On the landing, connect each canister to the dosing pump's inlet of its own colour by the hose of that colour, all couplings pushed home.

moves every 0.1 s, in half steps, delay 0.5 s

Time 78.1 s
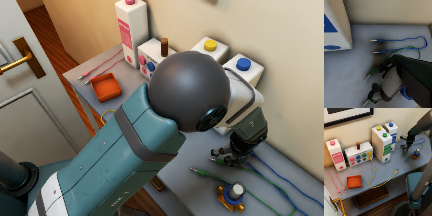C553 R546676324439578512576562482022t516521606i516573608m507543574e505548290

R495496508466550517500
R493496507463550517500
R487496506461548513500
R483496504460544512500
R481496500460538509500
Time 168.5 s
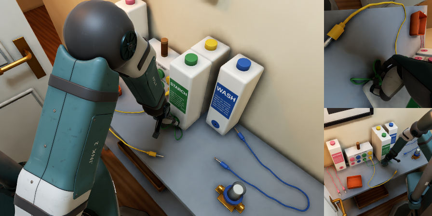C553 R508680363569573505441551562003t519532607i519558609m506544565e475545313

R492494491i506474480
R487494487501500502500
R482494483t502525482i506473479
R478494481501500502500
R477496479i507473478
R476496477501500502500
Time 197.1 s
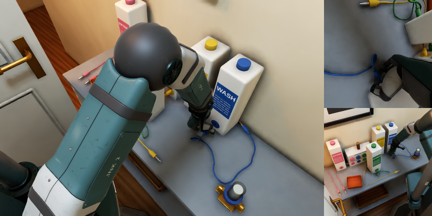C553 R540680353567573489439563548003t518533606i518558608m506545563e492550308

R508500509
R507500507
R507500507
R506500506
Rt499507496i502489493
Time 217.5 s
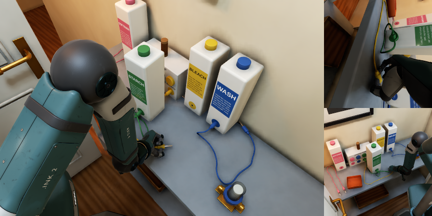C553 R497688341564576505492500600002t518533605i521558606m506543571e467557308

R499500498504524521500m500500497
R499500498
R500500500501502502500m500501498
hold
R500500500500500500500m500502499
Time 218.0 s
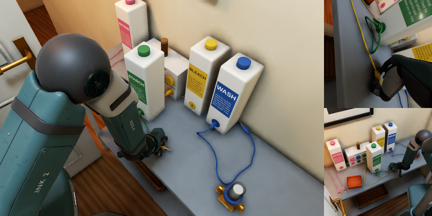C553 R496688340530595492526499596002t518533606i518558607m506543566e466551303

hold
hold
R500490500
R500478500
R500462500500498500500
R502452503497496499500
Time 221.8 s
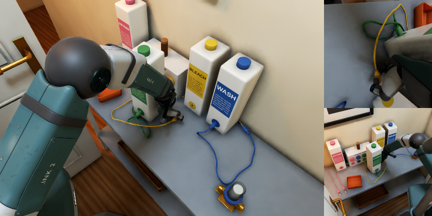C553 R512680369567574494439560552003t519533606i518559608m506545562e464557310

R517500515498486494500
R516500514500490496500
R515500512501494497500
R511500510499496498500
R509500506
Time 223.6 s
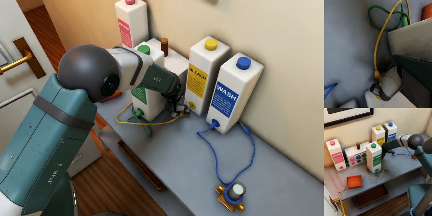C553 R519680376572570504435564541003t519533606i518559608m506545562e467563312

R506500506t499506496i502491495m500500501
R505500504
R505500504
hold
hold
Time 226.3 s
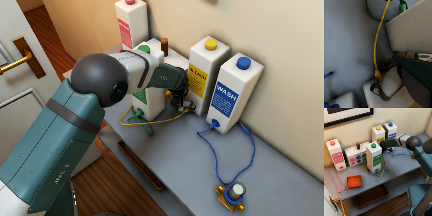C553 R525680381571570502435564541002t519534606i518558607m506545563e469568314

Ri499503500m500498507
R497500499500502500500m500500506
R489500490504512502500m500500505
R479498482506524506500t500503500i500497500
R474498479510530508500t500505499i500496499m500500501
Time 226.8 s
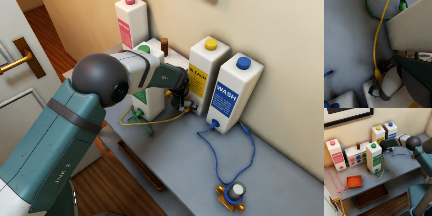C553 R526680381571570502435564541011t519528606i518564608m506544565e469568314

R477498479510530508500t500503500i500497500m500500501
R487500487506520506500t500506498i501495498m500500499
R495500496t500500501i500500501m500500501
Rt500504498i501495498m500500499
Rt500501501i500497501m500500501
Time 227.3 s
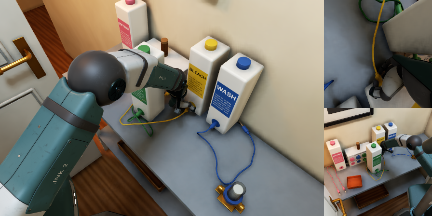C553 R523680378569572497439561550010t518529606i518565608m506543574e468566314

Rt500502501i500496501
Rt500502501i500497501
Rt500503500i501496500
Ri501495500
Rt500497500i501495500
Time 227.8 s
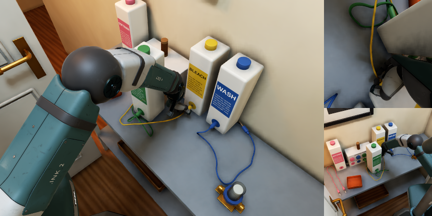C553 R520680376567574491444558559003t518534605i518561607m506543573e467563313

Rt500498500i499500500
Rt500505497i500495497m500501499
Rt501511494i502492494m500500497
Rt501514493i502489493
Ri502489493m500500497
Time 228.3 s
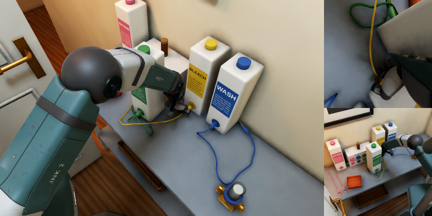C553 R520680376567574491444558559000t518536607i519555608m506543574e467563313

R504500502i500490494m500500497
R506500506t500508496i500493496m500500497
R511498510i501493497m500500497
R513498513t500509496i501492496m500500497
R514498515t501511494i501490494m500500497
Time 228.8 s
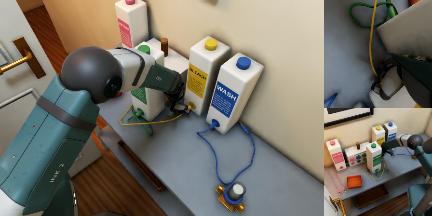C553 R520680376567574491444558559000t519538605i521553606m506543571e467563313

R515498516t501513493i501489493m500500497
R517496515t501514492i502487492m500500497
R518496517502500499500t502516492i503486492m500501498
R517496515
R513496513m500501499
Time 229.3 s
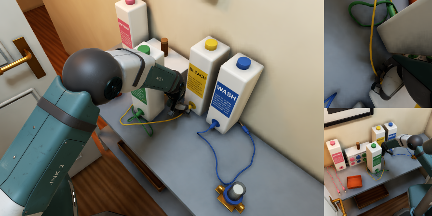C553 R520681377566574491443558559000t518538605i520553606m506543567e468564313

R512496511m500501499
Rt502516491
hold
hold
R513496513
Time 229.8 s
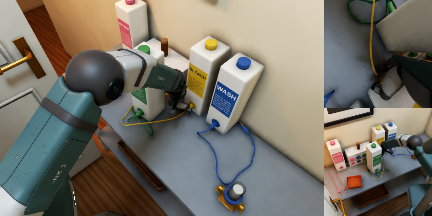C553 R522680378567574491443558559000t518538605i519553606m506544563e468566313

R515496516
R519496519
R520496520
R520494520
R519494519
R508494509
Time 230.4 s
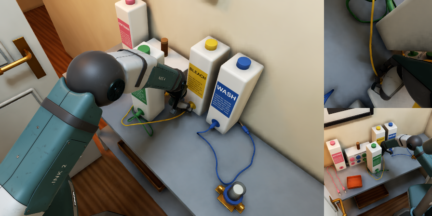C553 R522681378567574491443558559000t518538605i519553606m506545563e468566314

R499494498t501515492
R498494497t501509495i502493495m500500502
R499496498t500498501i500505500m500499504
Rt499488501i498514501m500499509
Rt498487501i494516501m500500508
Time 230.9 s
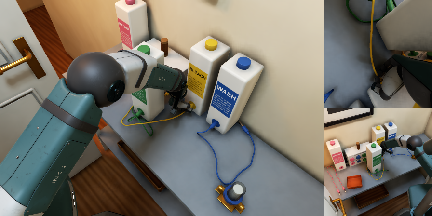C553 R523681378567574491443558558000t519538604i519553606m506545563e469567314

Rt498488501i496513501m500500506
Rt499495500i498505500m500500504
hold
Ri500499500
hold
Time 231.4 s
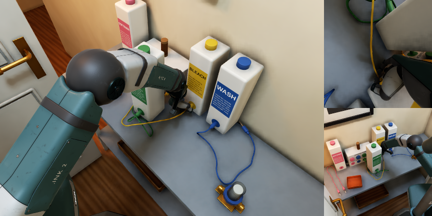C553 R522680378567574492444558559005t518533606i520561607m506544569e468565313

hold
R494484494
R489468486501504502500t500496500i500504500
R489456469504514502500
R497456454508528505500
R514464444513542506500
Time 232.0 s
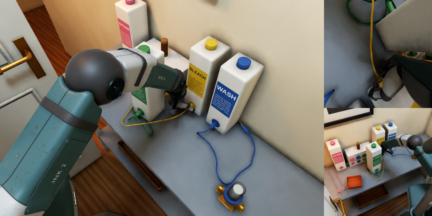C553 R522680378567574491444558559016t517525606i517569608m506544574e468565313

R528476437517552508500
R539490432518558510500
R545498433518560510500
R548502434521560510500
R547502436523560509500
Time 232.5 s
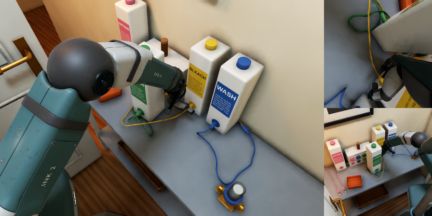C553 R520671371563576486451554569022t517521606i517573608m506544574e466556308

R545502437523562509500
R546502442524560511500
R545502447525560510500
R541502450527558509500
R537502455527558509500
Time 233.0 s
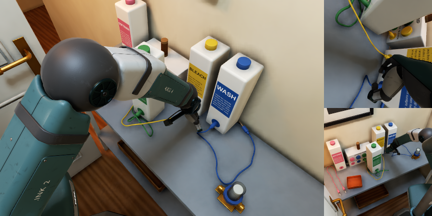C553 R530670353545585471492536593022t517521606i517573608m506544574e470550299

R539502461530558509500
R542502468530556509500
R545502473531556508500
R550504482533556510500
R557506489534554509500
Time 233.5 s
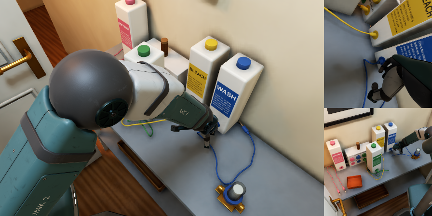C553 R540671339520594474542516590022t517521606i517573608m506544574e476548291

R563508498534552509500
R563506505535550511500
R558506508534546509500
R551504510533542507500
R544502510530538507500
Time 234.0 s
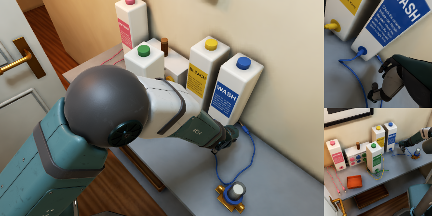C553 R551672334503600496581500559022t517521606i517573608m506544574e481550286

R539502508529534508500
R536506508523528506500
R534510509520524506500
R533518507517518504500
R530524507513514501500
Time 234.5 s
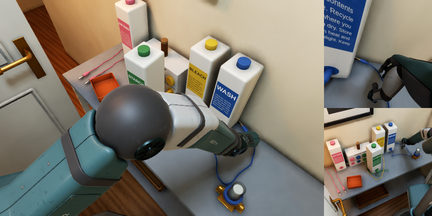C553 R566673337499596527598495519022t517521606i517573608m506544574e488557285

R525522505507508500500
R517518504
R508510502
hold
hold
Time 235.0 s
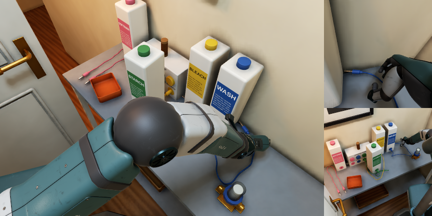C553 R575676340502589545600500496022t517521606i517573608m506544574e492564286

hold
hold
R508504502t500501500i500499499
R518508505500502500500t500504500i500496499m500500499
R525516510t500501500i500499500m500499500
R528522510t500504499i500496499m500500498
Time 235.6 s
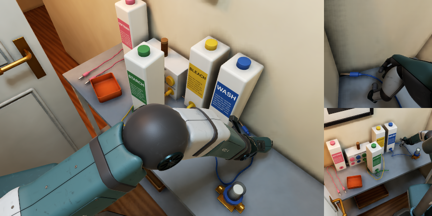C553 R578679341503588547600500494022t517521606i517573608m506544574e495570287

R522526508t499500500i500499500m500500501
R512528504t500503499i501496499m500500498
R504526500t500499501i500500501m500500501
R502522499t500503500i500496500m500500499
R500516500t500500501i499501501m500500501
R500512500m500500501
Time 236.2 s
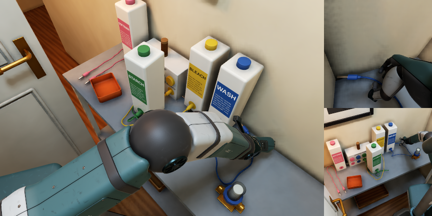C553 R583682343503588547600500493018t517524606i517570607m506543574e497575288

R500506500
Rt500499500i500501500
Rt501505500i501495500
hold
Rt500504500
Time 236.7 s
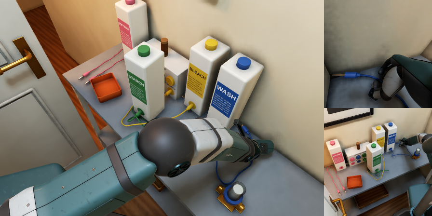C553 R585688343503588547600500493014t517526606i517567607m506544573e498581288

Rt500502500i500495500
Ri500495500
Rt500502500
Rt500503500i501495500
Rt500504500i501495500
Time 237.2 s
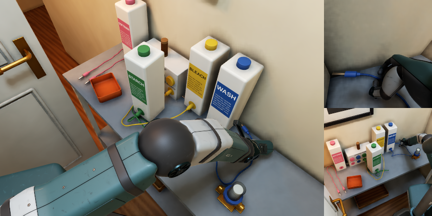C553 R584689343503588547600500493010t518529606i518565608m506544574e499582288

hold
Rt499503500i500495500
Rt499503500i500495500
hold
Rt500503500i501495499
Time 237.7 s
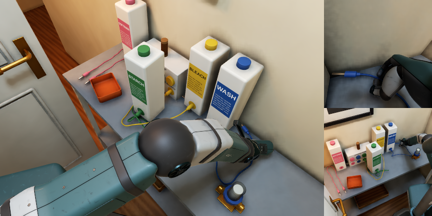C553 R585689343503588547600500493004t518532606i518558608m506544574e499582288

Rt500503500i501495499
R500502500t500504500
Rt500501499i500498498
Rt500505497i501494496m500500498
Rt501509495i502491494m500500497
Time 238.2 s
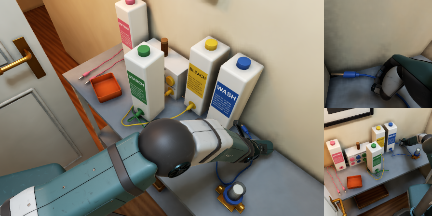C553 R585689343503588547600500493000t518536606i519552608m506544574e499582288

Rt501510495i502490494m500500497
Ri502491494m500500497
Rm500500497
Rm500500497
Rm500500497
R500500500m500500497
R497496499m500500497
